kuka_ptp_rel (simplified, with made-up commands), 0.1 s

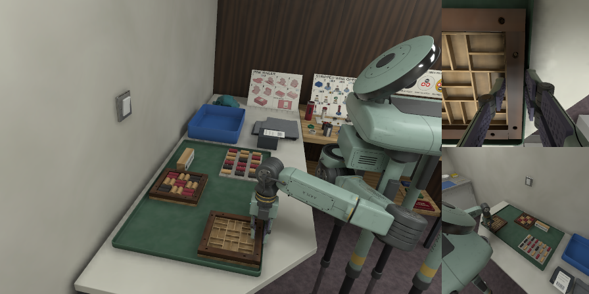R joints -111 101 73 129 72 96 69, 478 248 44, 0 2 -100, -100 -1 0, 27. Torso joints 546. Base. Camera 515 989 741, 13 -88 -46, -98 -18 6

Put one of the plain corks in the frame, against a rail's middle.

PTP_REL {A1 0.18, A2 0.39, A3 -0.80, A4 -0.34, A5 -0.79, A6 0.43, A7 0.15}
